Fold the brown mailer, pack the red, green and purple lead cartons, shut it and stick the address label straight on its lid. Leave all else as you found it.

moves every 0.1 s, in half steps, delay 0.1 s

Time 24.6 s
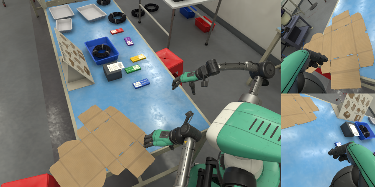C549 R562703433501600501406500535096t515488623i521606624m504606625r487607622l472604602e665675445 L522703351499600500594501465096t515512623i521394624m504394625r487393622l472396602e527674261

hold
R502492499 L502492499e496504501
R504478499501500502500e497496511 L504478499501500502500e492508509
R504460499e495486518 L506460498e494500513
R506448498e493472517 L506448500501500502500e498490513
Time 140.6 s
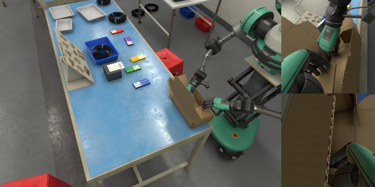C549 R568754453439579505489498401000t514541625i519553625m503552625r488551621l473550609e635712550 L608736424469594510577531444074t511503624i522412625m504416625r488418622l473416609e721706387

L484510476491514505500t500503500i500498500m500496500r500497500l501500501
L477512476485522507500t500501500i499499500
L476512476483524506500t500499500r500498500l500497500
L479514480485520505500t505495500i499500500m500496500r500493500l498491498
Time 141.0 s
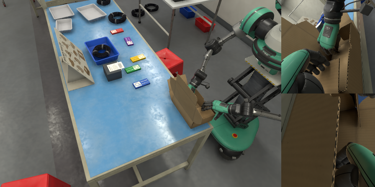C549 R568754453439579505489498401000t513541624i517553624m503552625r488551621l473550609e636713550 L606737420467594508570531436080t510506624i522409625m504412625r488415622l474415610e719705386

Rt508536480l499499500 L484518488489512504500t505495500
L487522498490508503500t504495500i500503500m500500501r500497500l499497499
L487522500492504502500t501494500
L489524499492504502500t500490501i500507501m500504500r500504500l500502501
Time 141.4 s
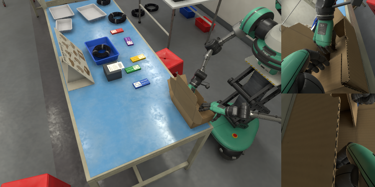C549 R568754453439579505489498401000t513541624i517553624m503552625r488551621l472550609e636713550 L602740417463593503561527425076t515500624i521408625m504410625r487409622l473409609e715705387

L489524499492504502500t501478500i500514501m500507499
L485524499490508503500t501474498i499517500m500509499r500504500l500503500
L475522493490516503500t501479497i499515499r500507500l500506500
L468520492490524503500t500490499m500505500l500506500
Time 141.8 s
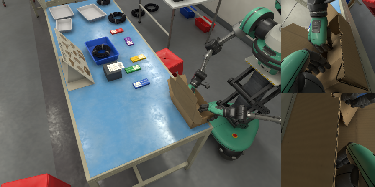C549 R568754453439579505489498401000t513541624i517553624m503552625r488551621l472550609e635713550 L600744417461592500556524421049t516483624i521419626m504418625r488413622l473413609e714706388

L463518491490528503500t500495499i500506499m500505500r500510500l499509500
L462518493490528503500t500498500i500502500m500502500r500503500l500503500
Ri503481491 L462520493490528503500t500499500i500498501m500498500r500496500l500497500
L468520493489522499500t500497500m500498500r500495500l501496500
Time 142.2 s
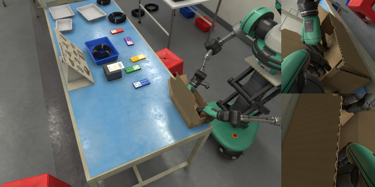C549 R568754454439579505489498401000t513541624i517554624m503552625r488551621l472550609e635713550 L594747415459591502539519410047t516485624i521423625m504422625r488422622l473420609e704706391

L477518493490510495500m500501500r500499500l500499500
Rt506536480i501482492l501500500 L485516492491500490500t499499500i500501500m500500501r500506500l500505500
L489516493492496488500t499487498i500508499m500502500r500508500l499506500
L489516493492496488500t501474495i500516498m500505499
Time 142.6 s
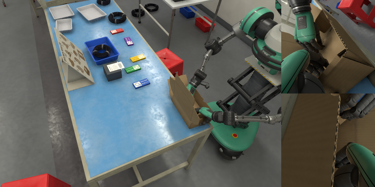C549 R568754453439579505489498401000t513542624i517554625m503552625r488551621l472550609e635713550 L590749414463593499533512407050t516485624i521418626m504421625r488421622l473420609e697704393

L489518493492496488500t501477495i500515498
L489520493492496488500t501477495i499516498m500506499r500502499l500502500
L487522494492494488500t501478495i499517497m500506499r500502500l500503500
L489522491495496491500t501477494m501507499
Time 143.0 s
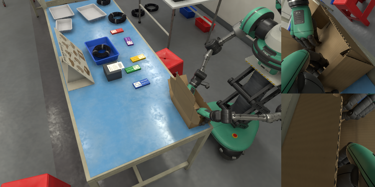C549 R568754454439579505489498401000t513542624i516554625m503552625r488551621l472550609e635713550 L590750413470595493536505407042t516480624i522422625m504423624r488426622l472424609e693702394

L492520490503500495500t502476494r500501500
L494516489509502501500t502474493i499515498
Rt507535481i503481491l499499500 L496514489512502505500t502473493i499516498
L496512489512502505500
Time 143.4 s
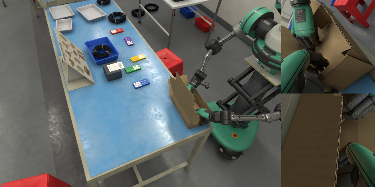C549 R568754454439579505489498401000t513542624i516554625m503552625r488551621l472550609e635713550 L590751412470595497535508407041t516478623i522422625m504423625r488427622l472425609e691701395

Ri502482492l501499499 L496510489514502504500t502474492i498519496m500509498r500505499
L495508491514502504500t502474492i498521496
L496508493509502503500
L496508493507502502500t501474492i499522496m500510498r501506499
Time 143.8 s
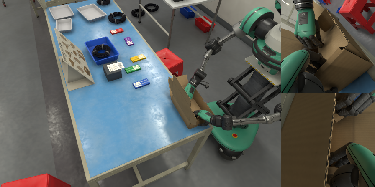C549 R567752453438579504489497401000t518540625i526553625m503551625r488550621l473550609e635712550 L590750411467594507532518407037t517475623i521422625m504423625r487427622l472426609e691702395

L496508493507500502500
L496508493509500501500t501473491i500522495m500510497
L498508492509502503500
L496508493
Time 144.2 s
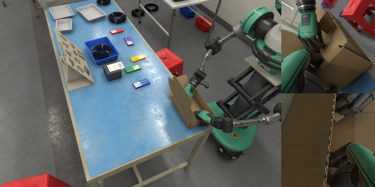C549 R567752453438579504488497401000t518540625i526552625m503551625r488550621l473550609e635712550 L590750411466593512530523407035t517474623i521423625m504424625r488428622l472426609e691703396

L496508495504500501500
L496508495
hold
Lt500475492r500505499
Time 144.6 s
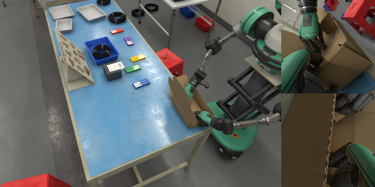C549 R567752453438579504488497401000t518540625i526552625m503551625r488550621l473550609e635712550 L590750410465593514530525408034t517473623i522423625m504425625r488428622l472426609e691703396

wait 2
L495510497496498508500t499486496i499512498m500505499r500503499
L493512498492498513500t500499500i500501500m500501500r500501500
L491512499488500516500t500501500i500499500m500499500r500499500l500499500
L489514499489500518500t499500500i500501500
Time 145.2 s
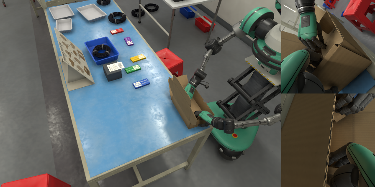C549 R567752453438579504488497401000t518540625i526552625m503551625r488550621l473550609e635712549 L590750410459591510528523407037t518474623i522421625m504423625r488427622l472425609e693704395

L491514499489498518500t497502501i499501500
L493512498488498516500t498496500i499505500m500502500r500501500
L493510498487500517500t500487498i499510499m500504500r500502499e520508496
L492510501487500517500t502477494i500514498m500506499r500503499e520506496
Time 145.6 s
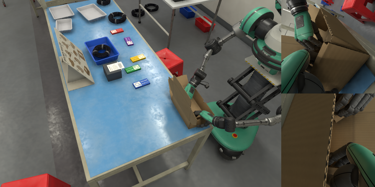C549 R567752453438579504488497401000t518540625i526552625m503550625r488550621l473550609e635712550 L588751410448585503526519405041t516477624i521419626m504423625r488427622l472425609e697707395

L492510501487498519500t502477494i500514498
L490510501487498519500t501481495i500511499l500501500
L489510504489500518500t500486497i499509500m500502500
L487512504488500516500t499491498i500506500m500501500r500499500
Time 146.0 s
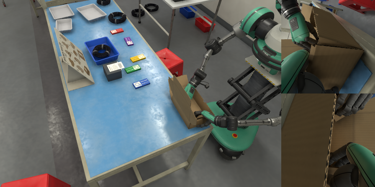C549 R567752453438579505488497401000t518540625i526552625m503550625r488550621l473550609e635712549 L587752410437578495524513404036t518475624i521421625m504426625r488430621l472425609e702708395

L487516504490500516500t499497499i500502500m501500500r500499500l500499500
L489520506493500517500t499499500i501500500m500499500
L491524505493500517500t498499500i500499500m500498500r500499500l500498500
L495530504493500517500
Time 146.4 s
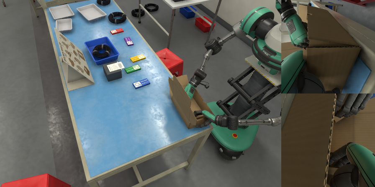C549 R567752453438579505488497401000t518540625i526552625m503550625r488550621l473550609e635712549 L586752410430571491523510403041t519478624i521419625m504425625r488429621l472425609e705710395

Lm499500500
L499534503497500509500t498495499m500501500
Lt498494499
Lt498493499i500503499
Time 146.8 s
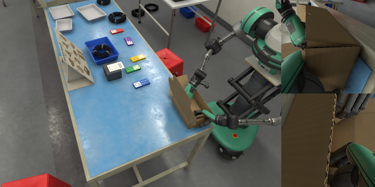C549 R567752453438579504488496401000t518540625i526552625m503550625r488550621l473550609e635712549 L586751411427568489523509403044t519480624i521418625m504425625r488428621l472423609e706711396

hold
Lt498492498
L499530503499502509500t497493498i500502500m500498500r500499500l500498500
L500522506503502495500
L501512508507502483500i501500500m500497500r500497500l500497500
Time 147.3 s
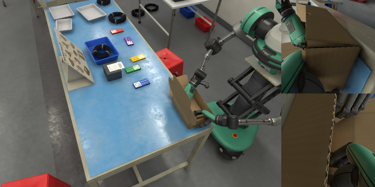C549 R567752453438579504488496401000t518540625i526552625m503550625r488550621l473550609e635712549 L586752410429570490523509403043t517479624i521418625m504424625r488427621l473422609e705711396

L499498509511500475500r500498500
L499484511514500470500t503494499i500499500m500498500r500497500l500498500
L502478512514500466500t504494499i500498500
Rt503538479i493486493 L502474512514500466500t502494499i499498500m500499500r500498500l500498500
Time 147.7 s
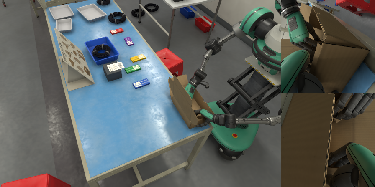C549 R567752453439579505488497401000t517539625i526551624m503550625r488549621l473550609e635713550 L587751412446584496525511404048t516482624i522416625m504421625r488425621l473420609e700707394

L517482513511494469500t499499500i499498500m500498500r500494500l500496500
L537492517506488473500t498500500i499498501
Rt507536481i503482492 L550498519502486474500t498503500i500497501m500497500r500494501l500496500
L550500517503486476500t499504500l500498500
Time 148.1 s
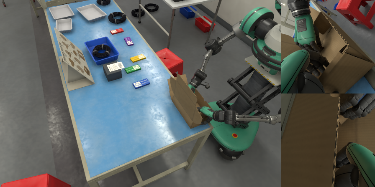C549 R568754453439579505489498401000t513541624i516554624m503552625r488550621l473549609e636713550 L592748414462593499531511406052t516483624i521413625m504419625r488420621l473416609e698704393

L540500514503482478500t499507501i500499500m500497501r500497500l500498500
L529502512506478479500t500507501i500499500m500497501r500497500l500498500
L524500509506478481500t500505500m500497500l500498500e519494488
L524502509505478482500t500504500m501497500r500497500l500498500
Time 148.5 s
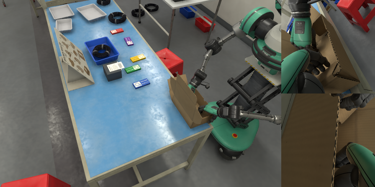C549 R568754453439579505489498401000t514541624i517554625m503552625r488550621l473550609e636713550 L602748418479598497546507412063t515491625i521410626m504414626r488415622l472412609e703704390

L524500509505476484500i500501500
L523502512505476484500t500501500r500499500
L514500512499476490500i500504500
L506502513492476494500t501494500i500501500m500502500r500503500l500502500
